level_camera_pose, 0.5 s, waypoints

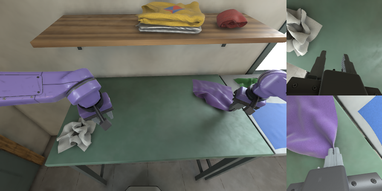R 428 480 358, -2 97 24, 89 13 -45, 2. L -152 418 262, 1 98 19, 90 -9 42, 40. Base. Head 0 48. Camera 519, 0 74 67, 100 0 0
R607620339498597524589513455002 L462604316501598519590491542040 B500500500 E500500

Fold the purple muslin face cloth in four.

R591620326493599513567515427001
